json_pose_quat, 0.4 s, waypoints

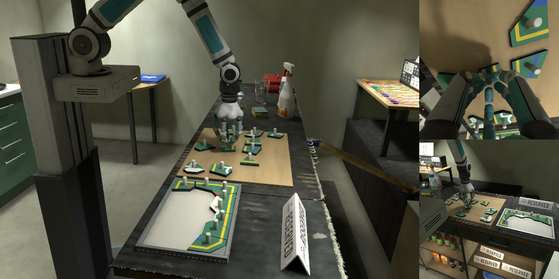R 555 20 53, 0 0 -100, 31 -95 0, 20, tips 0 -17 146, 18 -6 147, 11 15 147, -11 15 146, -18 -5 147. Base. Camera 614 -1094 505, -11 92 -38, 99 12 0
{"arm": {"position": [0.555, 0.020, 0.053], "rotation": [0.000, -0.988, -0.155, 0.002], "gripper": 0.020, "thumb": [0.000, -0.017, 0.146], "index": [0.018, -0.006, 0.147], "middle": [0.011, 0.015, 0.147], "ring": [-0.011, 0.015, 0.146], "little": [-0.018, -0.005, 0.147]}, "base": [0.000, 0.000, 0.000]}

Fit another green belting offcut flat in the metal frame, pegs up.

{"arm": {"position": [0.554, 0.020, 0.037], "rotation": [0.000, -0.988, -0.155, 0.001], "gripper": 0.004, "thumb": [0.000, -0.009, 0.146], "index": [0.010, -0.003, 0.147], "middle": [0.005, 0.007, 0.146], "ring": [-0.006, 0.008, 0.147], "little": [-0.010, -0.003, 0.147]}}
